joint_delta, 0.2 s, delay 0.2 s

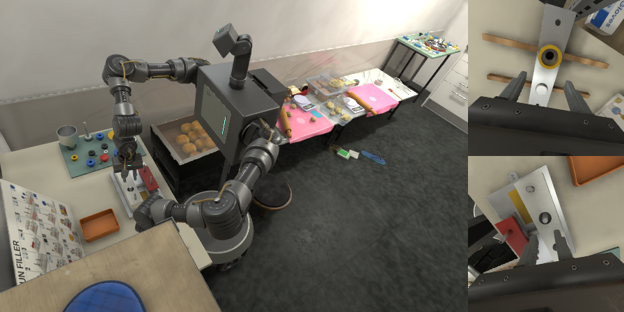R joints 103 1 -113 93 -66 12 102, 502 -20 126, 0 0 -100, 99 -17 0, 31. L joints 99 37 -122 96 -63 5 -107, 534 313 67, 0 0 -100, 97 24 0, 72. Torso joints 735. Base. Camera 684 779 1118, -48 -52 -71, -83 53 17

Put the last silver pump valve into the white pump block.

R522641501675493456521500 L500500500500500500500500 B500500500
